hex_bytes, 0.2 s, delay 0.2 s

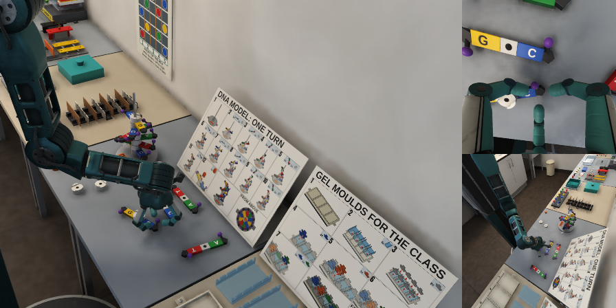R -131 994 941, 0 100 0, 30 0 -95, 37, tips 0 -27 136, 23 13 136, -23 13 136. Base. Camera 1016, 5 61 79, 100 -8 0

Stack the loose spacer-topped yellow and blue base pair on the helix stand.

80080085F800800800D008008318007D77EF7FF8297EF7FF800800800
